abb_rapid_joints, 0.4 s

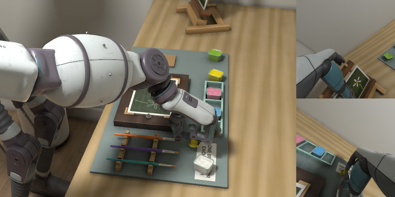R joints 103 54 -110 108 -146 51 -101, 726 -233 41, 4 -1 -100, 100 3 4, 3, tips 25 40 133, 27 72 135, 9 54 86. L joints 35 44 11 116 45 -93 11, 636 472 222, 0 0 -100, -100 0 0, 119, tips 21 13 152, 30 -130 154, 6 -130 154. Torso joints 493. Camera 833 -976 781, -23 74 -63, 96 29 -1
T_ROB_R: MoveAbsJ [103.3,53.7,-110.3,107.9,-146.5,51.0,-101.0], vmax, fine, tool0;
T_ROB_R: g_MoveTo 2.5;
T_ROB_R: Set_thumb [24.6,40.0,132.7];
T_ROB_R: Set_index [27.0,71.8,134.9];
T_ROB_R: Set_middle [8.6,54.2,86.2];
T_ROB_L: MoveAbsJ [35.1,44.2,11.3,116.3,45.0,-93.3,10.6], vmax, fine, tool0;
T_ROB_L: g_MoveTo 119.0;
T_ROB_L: Set_thumb [21.3,13.5,151.9];
T_ROB_L: Set_index [29.9,-129.6,153.6];
T_ROB_L: Set_middle [5.7,-130.1,154.5];
Set_torso [492.7];

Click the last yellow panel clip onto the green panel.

T_ROB_R: MoveAbsJ [103.0,52.3,-108.1,116.4,-148.1,70.6,-83.6], vmax, fine, tool0;
T_ROB_R: g_MoveTo 0.0;
T_ROB_R: Set_thumb [25.4,47.2,129.6];
T_ROB_R: Set_index [28.4,63.8,131.0];
T_ROB_R: Set_middle [8.6,54.2,80.3];
